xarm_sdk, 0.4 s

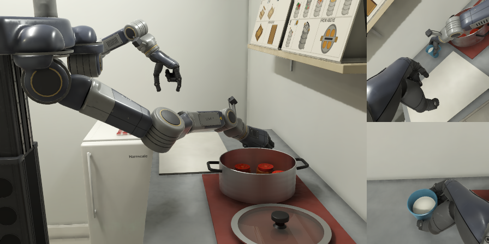R 671 209 59, 12 70 -71, 98 -18 0, 53, tips 15 14 124, 21 82 126, 4 81 125, -12 76 122, -27 78 109. L 361 271 273, 0 0 -100, -98 18 0, 36, tips 15 -12 125, 15 -81 126, 6 -43 74, -10 -40 66, -21 -39 60. Base. Camera 358 -1072 490, 4 97 -25, 100 -5 -2
right.set_servo_cartesian([671.5, 208.7, 59.0, -179.8, -44.9, 79.6])
right.set_gripper_position(468)
right.move_thumb(15.4, 13.8, 124.5)
right.move_index(21.3, 82.4, 125.8)
right.move_middle(3.8, 81.0, 125.5)
right.move_ring(-12.2, 76.0, 121.6)
right.move_little(-27.4, 78.0, 109.2)
left.set_servo_cartesian([360.8, 271.4, 272.7, 180.0, -0.1, -100.1])
left.set_gripper_position(315)
left.move_thumb(14.8, -11.9, 124.7)
left.move_index(15.0, -81.5, 125.6)
left.move_middle(6.5, -43.4, 74.2)
left.move_ring(-9.6, -39.9, 65.7)
left.move_little(-21.5, -39.1, 59.5)
base.move(0.0, 0.0, 0.0)

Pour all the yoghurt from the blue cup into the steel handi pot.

right.set_servo_cartesian([672.2, 208.7, 71.5, -179.8, -44.9, 79.6])
right.set_gripper_position(338)
right.move_thumb(16.5, 31.0, 122.3)
right.move_index(20.6, 71.1, 124.8)
right.move_middle(4.1, 73.6, 124.4)
right.move_ring(-12.2, 74.9, 121.6)
right.move_little(-27.3, 78.2, 109.3)
left.set_servo_cartesian([360.8, 271.3, 272.7, 180.0, -0.1, -100.1])
left.set_gripper_position(318)
left.move_thumb(14.9, -11.2, 124.7)
left.move_index(15.1, -81.6, 125.6)
left.move_middle(6.5, -43.5, 73.7)
left.move_ring(-9.6, -39.9, 65.6)
left.move_little(-21.3, -39.1, 59.6)
